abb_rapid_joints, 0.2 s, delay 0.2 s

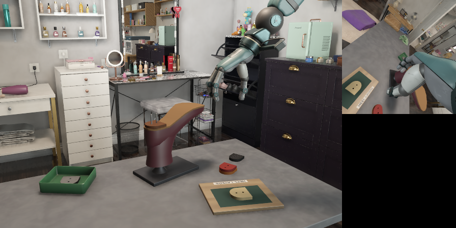R joints -77 48 92 3 0, 193 637 288, 0 1 -100, 23 97 1, 61, tips 15 9 124, 22 85 126, 4 85 125. Torso joints 856. Base. Camera -526 1144 473, 88 -40 -26, -41 -91 -1
MoveAbsJ [-76.8,47.6,91.9,2.8,0.1], vmax, fine, tool0;
g_MoveTo 61.2;
Set_thumb [15.3,8.7,124.4];
Set_index [21.5,85.2,125.5];
Set_middle [4.4,84.7,125.1];
Set_torso [855.9];
Set_base [0.0,0.0,0.0];

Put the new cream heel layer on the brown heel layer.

MoveAbsJ [-76.7,47.6,91.9,2.8,0.1], vmax, fine, tool0;
g_MoveTo 61.1;
Set_thumb [15.5,9.0,124.4];
Set_index [21.5,86.0,125.5];
Set_middle [4.4,84.5,125.0];
Set_base [-79.8,1.0,-1.4];
